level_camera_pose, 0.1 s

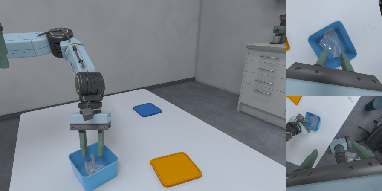R -313 68 332, 0 100 0, -28 0 -96, 110. L -164 362 470, 0 96 -28, -100 1 4, 40. Camera 425, -1 36 93, 100 3 0
R422517333500600500472500404110 L459590368500596472400501504040

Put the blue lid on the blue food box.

L460580371500597475400501506040
